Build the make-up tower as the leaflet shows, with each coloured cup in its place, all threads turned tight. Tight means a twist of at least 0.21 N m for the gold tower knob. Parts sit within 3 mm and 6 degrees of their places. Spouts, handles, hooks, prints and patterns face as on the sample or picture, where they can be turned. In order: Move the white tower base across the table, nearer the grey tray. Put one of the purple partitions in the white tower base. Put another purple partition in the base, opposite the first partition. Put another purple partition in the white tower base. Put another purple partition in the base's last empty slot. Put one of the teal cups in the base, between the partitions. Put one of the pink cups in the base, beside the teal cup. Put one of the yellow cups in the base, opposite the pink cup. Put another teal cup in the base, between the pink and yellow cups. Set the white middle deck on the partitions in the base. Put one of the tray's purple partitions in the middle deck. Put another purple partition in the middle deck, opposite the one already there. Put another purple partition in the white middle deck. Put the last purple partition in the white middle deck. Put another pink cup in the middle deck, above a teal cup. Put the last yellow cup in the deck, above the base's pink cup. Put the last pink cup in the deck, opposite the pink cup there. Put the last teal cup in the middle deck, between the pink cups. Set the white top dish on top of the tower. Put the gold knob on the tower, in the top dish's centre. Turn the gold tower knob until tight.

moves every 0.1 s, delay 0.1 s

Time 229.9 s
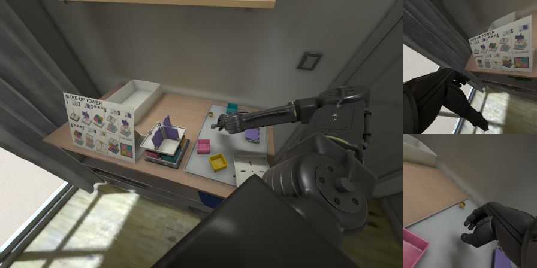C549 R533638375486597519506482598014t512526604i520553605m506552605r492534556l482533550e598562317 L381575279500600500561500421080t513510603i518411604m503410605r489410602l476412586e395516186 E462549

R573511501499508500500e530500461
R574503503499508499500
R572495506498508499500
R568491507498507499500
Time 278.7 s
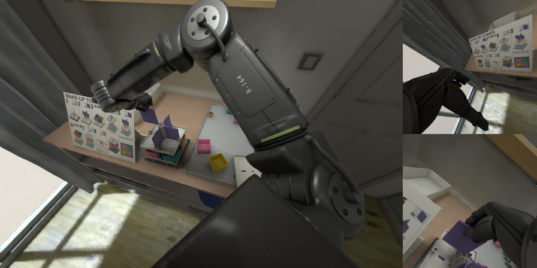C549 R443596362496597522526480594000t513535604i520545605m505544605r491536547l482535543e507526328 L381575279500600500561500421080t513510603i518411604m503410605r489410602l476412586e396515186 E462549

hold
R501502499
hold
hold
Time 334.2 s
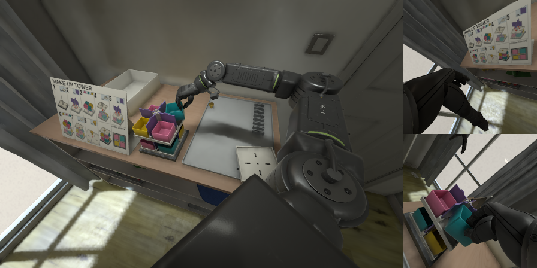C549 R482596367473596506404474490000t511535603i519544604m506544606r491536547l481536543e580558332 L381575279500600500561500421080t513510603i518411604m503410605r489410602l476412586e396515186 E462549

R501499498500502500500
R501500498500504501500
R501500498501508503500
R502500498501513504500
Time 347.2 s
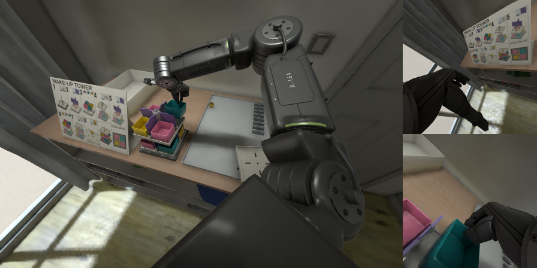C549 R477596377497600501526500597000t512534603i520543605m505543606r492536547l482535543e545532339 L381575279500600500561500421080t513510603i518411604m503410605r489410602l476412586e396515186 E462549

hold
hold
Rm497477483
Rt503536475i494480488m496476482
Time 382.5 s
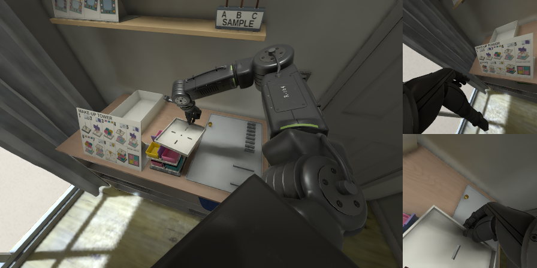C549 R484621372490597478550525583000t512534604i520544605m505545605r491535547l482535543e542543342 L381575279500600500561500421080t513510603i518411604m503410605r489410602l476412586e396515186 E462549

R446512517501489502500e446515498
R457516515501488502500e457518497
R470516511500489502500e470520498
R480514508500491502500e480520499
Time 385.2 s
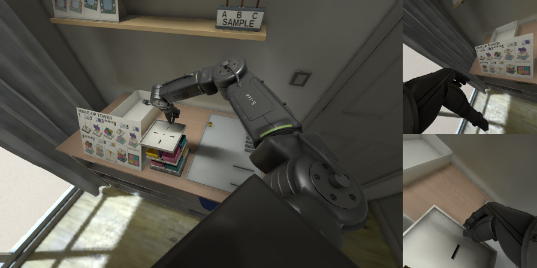C549 R462630380491597479531523592000t512534604i520544605m505545605r491536547l482535543e525552341 L381575279500600500561500421080t513510603i518411604m503410605r489410602l476412586e396515186 E462549

R501506499
R501506499499500501500
R501505499
R501505499
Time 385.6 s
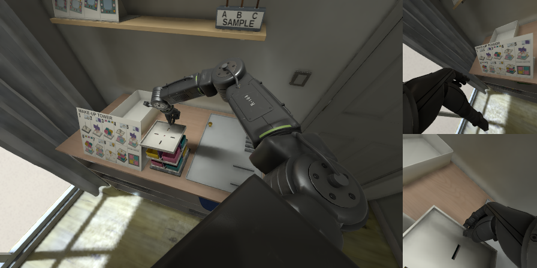C549 R462633380491597478531524592000t512534604i520544605m505545604r491536547l482535543e525553341 L381575279500600500561500421080t513510603i518411604m503410605r489410602l476412586e396515186 E462549

hold
R501501499500500500500
hold
R502499499
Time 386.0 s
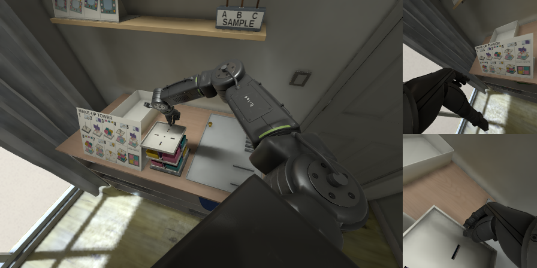C549 R462634379491597478531524592000t512534604i520543605m505545604r491536547l482535543e524554341 L381575279500600500561500421080t513510603i518411604m503410605r489410602l476412586e396515186 E462549

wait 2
R502500500
R502501500500500500500
R502502500
R502503500
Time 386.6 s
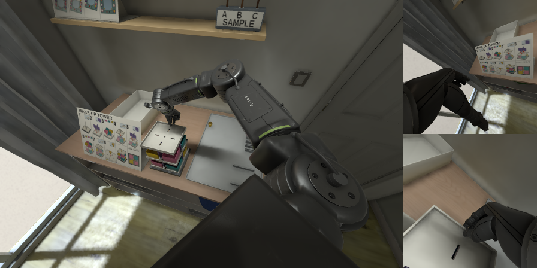C549 R462634380491597479531523592000t512534604i520543605m505545604r491536547l482535543e524554341 L381575279500600500561500421080t513510603i518411604m503410605r489410602l476412586e396515186 E462549

R502503500
R501503500
hold
hold
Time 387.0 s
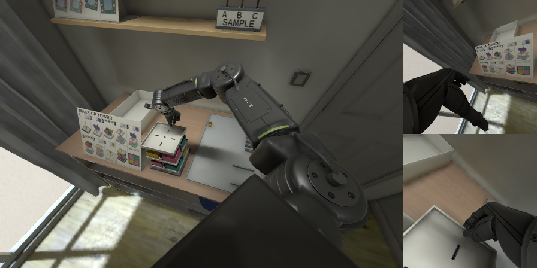C549 R462635380491597479531523592000t512534604i520543605m505544604r491536547l482535543e524555341 L381575279500600500561500421080t513510603i518411604m503410605r489410602l476412586e396515186 E462549

R502500500
hold
hold
R502496500
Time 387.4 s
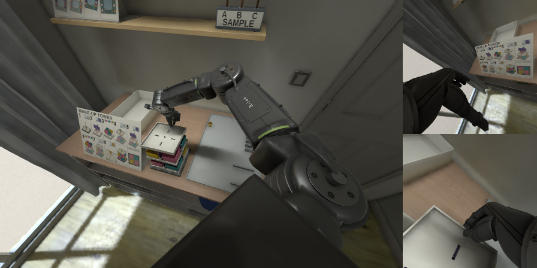C549 R462636380491597478531523592000t512534604i520543605m505544604r491536547l482535543e524555341 L381575279500600500561500421080t513510603i518411604m503410605r489410602l476412586e396515186 E462549

R502494500
R501491500
R501491500
hold
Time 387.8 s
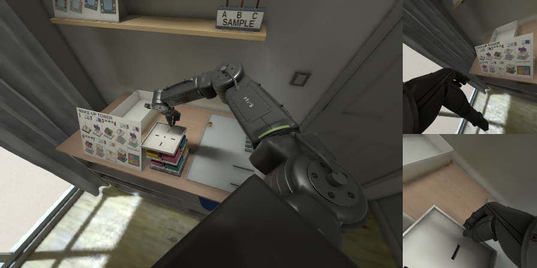C549 R462634380491597479531523592000t512534604i520543605m505544604r491536547l482535543e524554341 L381575279500600500561500421080t513510603i518411604m503410605r489410602l476412586e396515186 E462549

R502495500
hold
hold
hold
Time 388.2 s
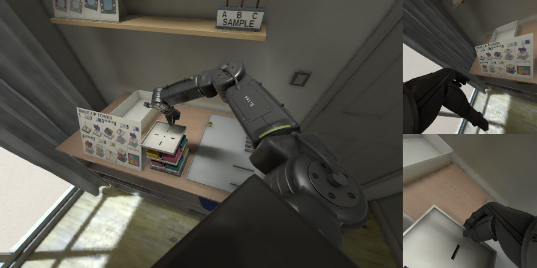C549 R462633380491597479531523592000t512534604i520543605m505544604r491536547l482535543e525554341 L381575279500600500561500421080t513510603i518411604m503410605r489410602l476412586e396515186 E462549

R502500500
R501502500
R501504500499500499500
R501505500
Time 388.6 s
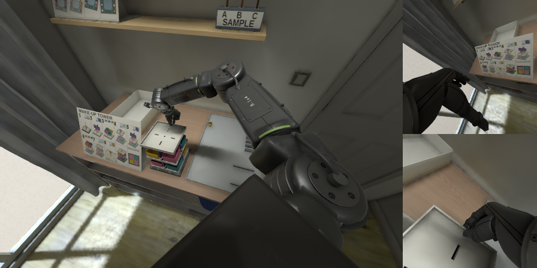C549 R462634380491597479531523592000t512534604i520543605m505544604r491536547l482535543e524554341 L381575279500600500561500421080t513510603i518411604m503410605r489410602l476412586e396515186 E462549

R502505499
R502504499
R502502499500500501500
hold
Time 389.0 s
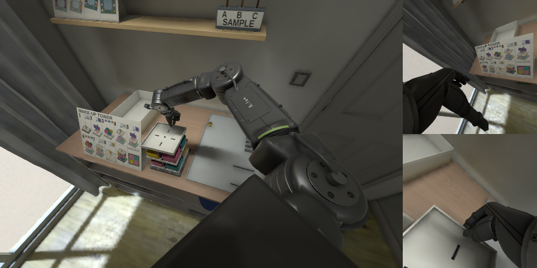C549 R462636380492597478531523592000t512534604i520543605m505544604r491536547l482535543e524556341 L381575279500600500561500421080t513510603i518411604m503410605r489410602l476412586e396515186 E462549

hold
R501499500
hold
hold
hold
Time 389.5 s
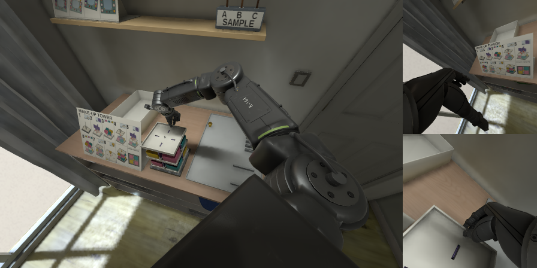C549 R462636380492597479531523592000t512534604i520543605m505544604r491536547l482535543e524556341 L381575279500600500561500421080t513510603i518411604m503410605r489410602l476412586e396515186 E462549

R502499499500500500500t507536478i496483491m498479485
Rt504525488i498495498m498479481
Rt502499501i500517504m499484474r500500501l500500501
Rt501474502i497538501m499489465r500498505l501499503
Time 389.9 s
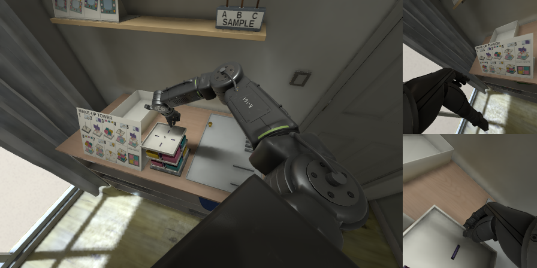C549 R462636380492597479531523592000t512532605i519545606m505543601r491536547l482535543e524556341 L381575279500600500561500421080t513510603i518411604m503410605r489410602l476412586e396515186 E462549

R501499499t500465500i497542499m500493465r500498507l501499505
Rt500467499i494529496m501499476l501498506
Rt500477497i495516496l500499504
Rt501487497m501501496r500500502l500499502
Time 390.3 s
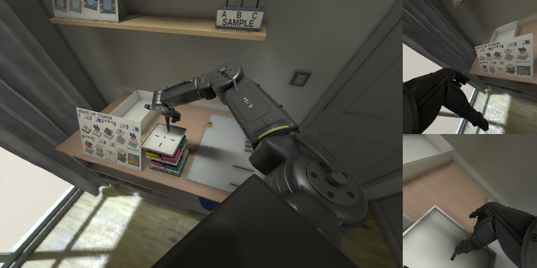C549 R462636380492597479531523592052t512496605i514586605m505535565r491534554l482533549e524556341 L381575279500600500561500421080t513510603i518411604m503410605r489410602l476412586e396515186 E462549

Rm500501497l500500501
Rt500499499i500499500
R501495500t500509501i500494501
R501488499t500515501i500488501e499491499
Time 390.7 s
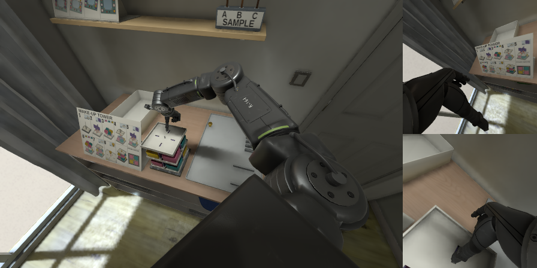C549 R462636380492597479531523592055t513493604i513584606m505536563r491534555l482533550e524556341 L381575279500600500561500421080t513510603i518411604m503410605r489410602l476412586e396515186 E462549

R503482502501499500500t500515501i500490500
R508480506501497500500t500512500
R517483517502492499500t500505500i500494499
R529489528503487499500t500504500i500498500
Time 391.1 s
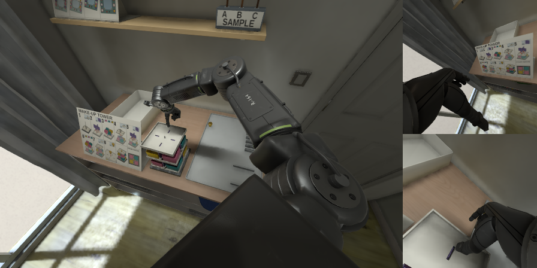C549 R464630382492598479528522593034t513509605i513573606m505536563r491534555l482533550e526552342 L381575279500600500561500421080t513510603i518411604m503410605r489410602l476412586e396515186 E462549

R538493539504483499500i500496500
R545497545504481500500t500505500i500496500
R549500548504481500500t501520497i502479497m500500498r500500499l500500499e532505503
R551502547505482500500t500501500i500499500m501500500r500500501l500500501
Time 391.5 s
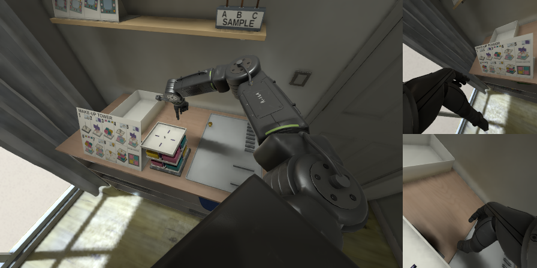C549 R477629395497598482509518598024t513515604i513565605m505537562r491534555l482533550e537552343 L381575279500600500561500421080t513510603i518411604m503410605r489410602l476412586e396515186 E462549

R552504546505485499500t500496500i500503500m500500501
R553506545506488499500t499490501m500500501r500500501l500500501
R555507544507493499500i499504500
R555508543508498500500e515512499
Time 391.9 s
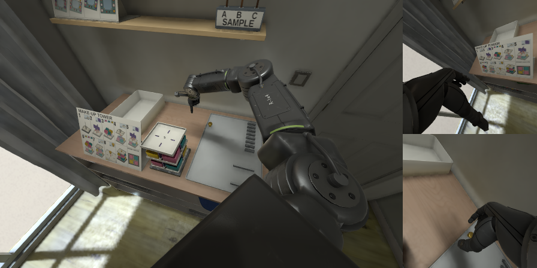C549 R494631411500599487495513599028t513512605i513567605m505536563r491534556l482533550e546556343 L381575279500600500561500421080t513510603i518411604m503410605r489410602l476412586e396515186 E462549

R554508541509504500500
R552507539509508499500
R547505533508509499500
R539504527506508499500
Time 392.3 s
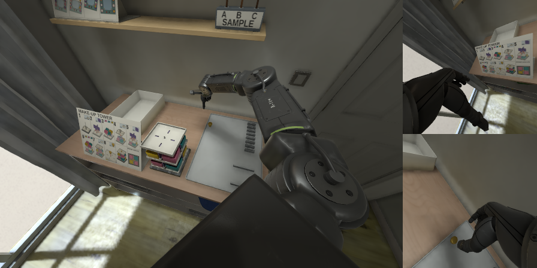C549 R510634424500600496500504600029t512511605i512568605m505537563r491534556l482533550e548560343 L381575279500600500561500421080t513510603i518411604m503410605r489410602l476412586e396515186 E462549

R530503520504506500500
R522503514503504500500
R515501509
hold
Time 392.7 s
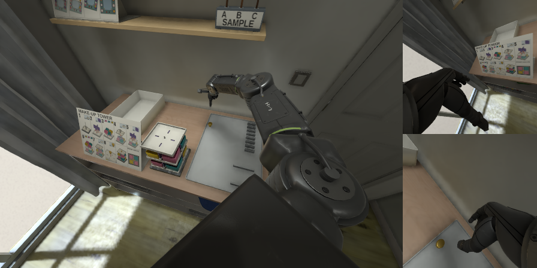C549 R519635430500600499506501600029t512511605i512568605m505537563r491534556l482533550e548564342 L381575279500600500561500421080t513510603i518411604m503410605r489410602l476412586e396515186 E462549

hold
hold
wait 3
R499499497
hold
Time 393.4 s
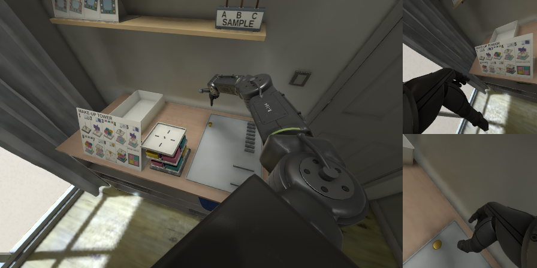C549 R519635431500600500506500600029t512511605i512568605m505537563r491534556l482533550e547564342 L381575279500600500561500421080t513510603i518411604m503410605r489410602l476412586e396515186 E462549

R499499497
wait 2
R500499498
R500503498e496504500 L500503498e499505502
R500509498e496510500 L500509498e499511502
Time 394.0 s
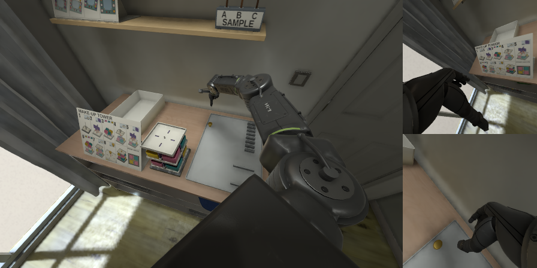C549 R519635431500600500506500600029t512511605i512568605m505537563r491534556l482533550e547564342 L381575279500600500561500421080t513510603i518411604m503410605r489410602l476412586e396515186 E462549

R500516498e497518500 L500517498e499518502
R500523499e496526500 L501525499e499523503
R500530499e495532500 L501532499e499527503
R500532498e496533500 L501533499e499529503
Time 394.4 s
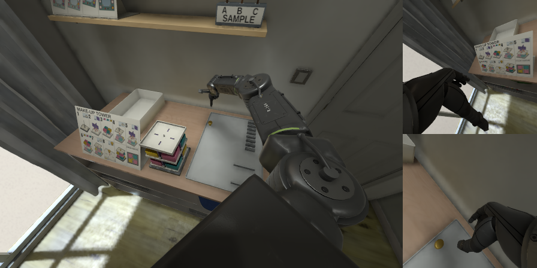C549 R519636431500600500506500600029t512511605i512568605m505537563r491534556l482533550e546566343 L381576279500600500561500421080t513510603i518411604m503410605r489410602l476412586e395517186 E462549

R501530498e497532500 L500531499e499529502
R501528498e498530500 L500528498e499528502
R501527498e497529500 L501527498e499527502
R501525498e498528500 L501526498e500526502
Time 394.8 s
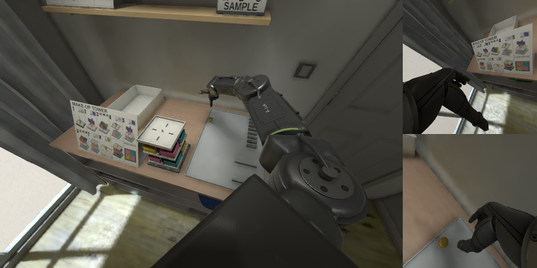C549 R519637431500600500506500600029t512511605i512568605m505537563r491534556l482533550e546566342 L381577279500600500561500421080t513510603i518411604m503410605r489410602l476412586e395517186 E462549

R501525498e498528500 L501526498e500527502
R500525498e498529500 L500526499e500527502
R500526498e498529500 L500526499e500527502
R500526498e498529500 L500527499e500528502
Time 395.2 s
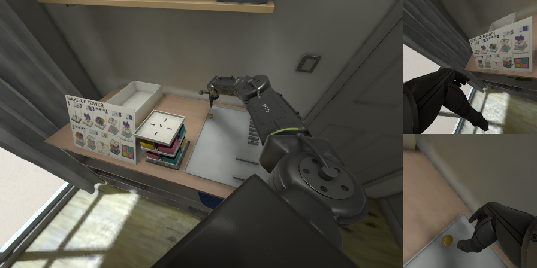C549 R519637431500600500506500600029t512511605i512568605m505537563r491534556l482533550e546566342 L381577279500600500561500421080t513510603i518411604m503410605r489410602l476412586e395517186 E462549

R501527498e498530500 L500528499e500529502
R501528499e498531500 L501529498e500529502
R501527499e498530500 L501528498e500529502
R500524498e499528500 L501524498e500528501
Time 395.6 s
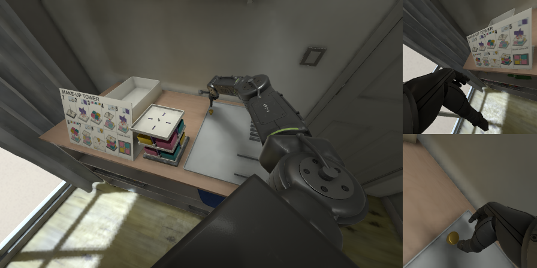C549 R519636431500600500506500600029t512511605i512568605m505537563r491534556l482533550e546566343 L381576279500600500561500421080t513510603i518411604m503410605r489410602l476412586e395517186 E462549

R500517498e500521500 L500518499e500523501
hold
hold
hold
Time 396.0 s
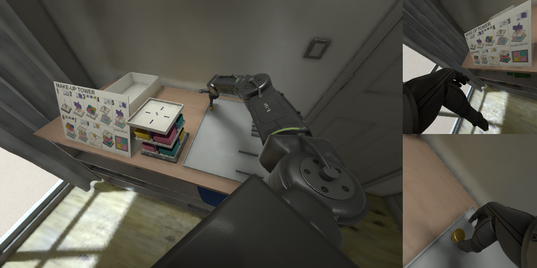C549 R519635431500600500506500600029t512511605i512568605m505537563r491534556l482533550e547564342 L381575279500600500561500421080t513510603i518411604m503410605r489410602l476412586e395515186 E462549

hold
R500505498
R501511498
R501516498
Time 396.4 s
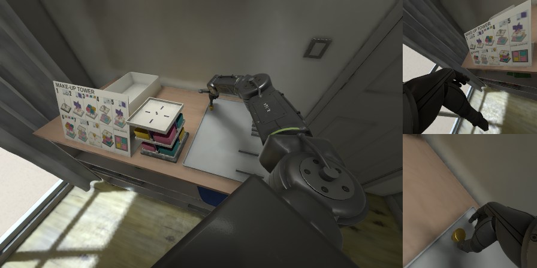C549 R519636431500600500506500600029t512511605i512568605m505537563r491534556l482533550e546565343 L381575279500600500561500421080t513510603i518411604m503410605r489410602l476412586e395515186 E462549

R502517498
R501516498
R501515498
hold
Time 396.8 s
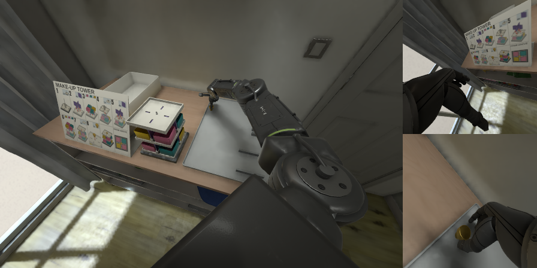C549 R519642431500600500506500600029t512511605i512568605m505537563r491534556l482533550e544569342 L381575279500600500561500421080t513510603i518411604m503410605r489410602l476412586e395515186 E462549

R501505498
hold
hold
hold
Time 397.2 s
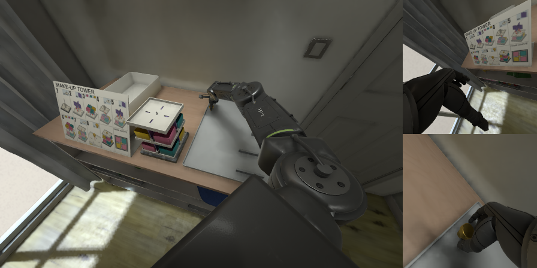C549 R519643431500600500506500600029t512511605i512568605m505537563r491534556l482533550e543570342 L381575279500600500561500421080t513510603i518411604m503410605r489410602l476412586e395515186 E462549

R500500498t500504500i500497500
R500501498t500506500i500495500
R500500498t500506500i500495500
Rt500505500i500494500
Rt500505500i500494500
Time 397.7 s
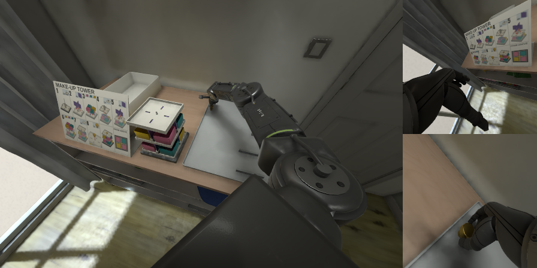C549 R519644431500600500506500600020t513517605i512563606m505536562r491534556l482533550e543571342 L381575279500600500561500421080t513510603i518411604m503410605r489410602l476412586e395515186 E462549

Ri500494500
Rt500502500i500496500
R500497498t500505499i501494499r500500499l501500499
R500489498t501511497i502489497m500500498r500500497l501500498
R500480498500499500500t501516496i502485496m500500497
